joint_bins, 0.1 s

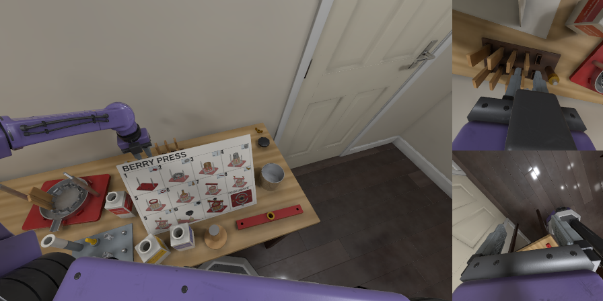R joints 147 68 29 54 -32 -118 -71, 451 -670 353, 0 0 -100, -100 6 0, 94. L joints 124 61 35 103 -58 -75 -99, 480 356 141, -1 0 -100, -46 89 1, 28. Torso joints 797. Base. Head 6 54. Camera 124 6 723, 58 6 -81, 10 -100 0

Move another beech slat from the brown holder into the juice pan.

127 127 128 127 128 128 127 255 128 127 128 128 128 128 128 76 128 128 128 128 128 128
